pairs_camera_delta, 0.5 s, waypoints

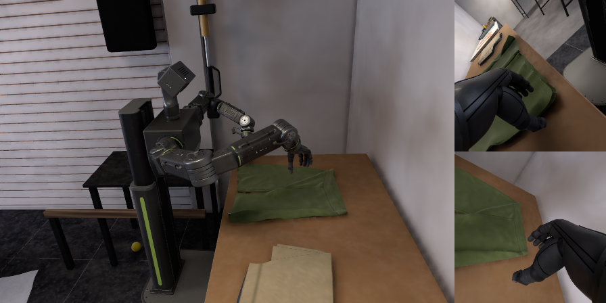R 255 56 1285, 8 90 43, 68 -37 63, 59, tips 13 4 105, 18 75 106, 3 75 105, -11 75 103, -24 77 91. L 93 44 1851, 7 92 39, 14 -40 91, 50, tips 13 -7 105, 18 -70 106, 3 -71 105, -11 -71 102, -23 -73 92. Base. Camera 888, -8 -90 -43

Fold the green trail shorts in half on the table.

R: position x=+0 y=+0 z=+0 grip=+1 thumb thumb_x=+0 thumb_y=+0 thumb_z=+0 index index_x=+0 index_y=+0 index_z=+0 middle middle_x=+0 middle_y=+0 middle_z=+0 ring ring_x=+0 ring_y=+0 ring_z=+0 little little_x=+0 little_y=-1 little_z=+0 | L: position x=+1 y=+21 z=+12 rotation rx=+0.5 ry=+0.1 rz=-0.3 grip=-1 thumb thumb_x=+0 thumb_y=+0 thumb_z=+0 index index_x=+0 index_y=+0 index_z=+0 middle middle_x=+0 middle_y=+0 middle_z=+0 ring ring_x=+0 ring_y=+0 ring_z=+0
